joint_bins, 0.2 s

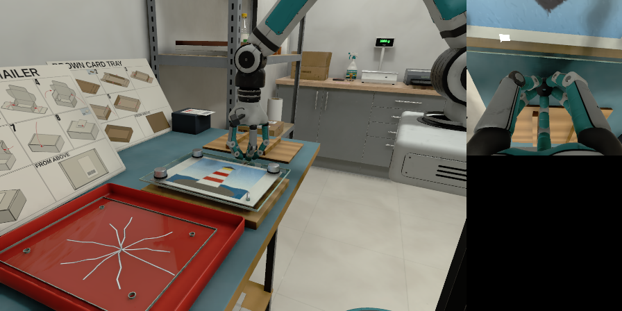R joints -11 25 117 0 38 56, 517 88 38, 0 0 -100, 70 -71 0, 24, tips 0 -19 146, 18 -6 145, 12 16 146, -12 16 146, -19 -7 146. Torso joints 662. Base. Camera 168 779 315, 46 -82 -34, -87 -50 3

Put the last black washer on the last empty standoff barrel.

128 117 125 128 143 78 15 128 128 128 128 128 128 128 128 128 128 128 128 128 128 128 128 128 128 128
